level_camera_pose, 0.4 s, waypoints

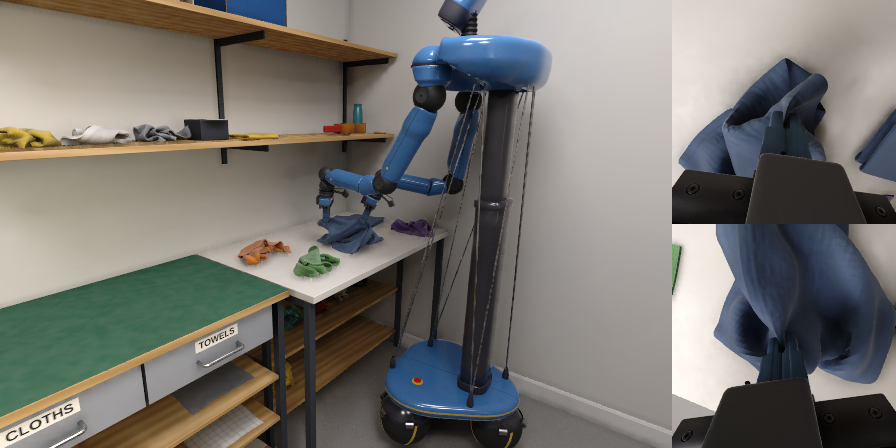R 128 464 1819, -38 92 -3, 20 12 97, 4. L -43 463 1849, -2 98 20, 20 -19 96, 4. Base. Camera 1383, 0 25 97, 100 -1 0
R532616705462592497520512597004 L489616712498598520520481596004 B500500500

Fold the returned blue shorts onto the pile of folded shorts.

R535607712466594492494506600005 L490606707494598520493480598000
